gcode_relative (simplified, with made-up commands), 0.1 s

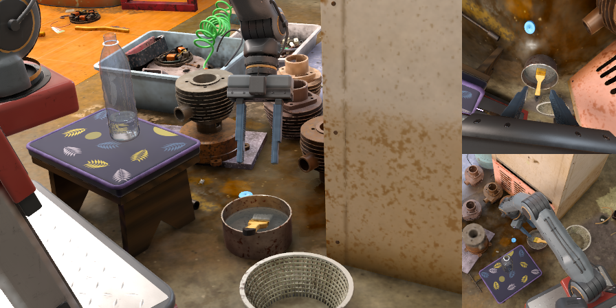R 678 24 164, -44 -38 -81, 65 -76 0, 58. Camera -166 -1045 898, 52 71 -47, 78 -62 -8

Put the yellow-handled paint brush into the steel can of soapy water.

G91 G1 X-0.1 Y-0.3 Z0.5
